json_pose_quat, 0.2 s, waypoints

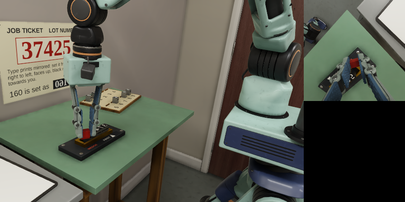R 398 335 89, 0 0 -100, 51 86 1, 20. Base. Camera 8 758 377, 42 -84 -33, -87 -48 10
{"arm": {"position": [0.398, 0.335, 0.089], "rotation": [0.002, 0.267, 0.964, 0.002], "gripper": 0.020}, "base": [0.000, 0.000, 0.000]}

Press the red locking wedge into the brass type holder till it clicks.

{"arm": {"position": [0.414, 0.324, 0.088], "rotation": [0.002, 0.456, 0.890, 0.002], "gripper": 0.011}}
